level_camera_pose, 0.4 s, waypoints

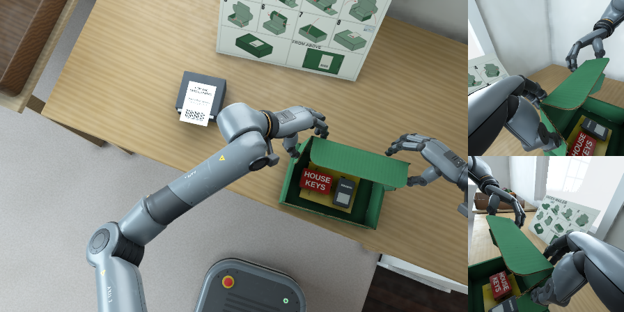R 381 914 126, -51 86 -8, -36 -12 93, 55, tips 17 11 124, 27 82 125, 6 82 124, -16 83 121. L 173 915 179, 40 86 -32, -76 11 -64, 57, tips 16 -9 124, 27 -82 125, 6 -82 125, -16 -82 121. Base. Camera 1888, 0 99 16, 100 0 0
R595728282449586492464488593055t500500500i500500500m500500500r500500500 L543729295540586468424511436057t500500500i500500500m500500500r500500500 B500500500

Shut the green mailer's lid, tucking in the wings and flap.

R592733274454588510463471588054t500501500 L543733286545588486426528439042t501490500i500505500m500503500r501506500
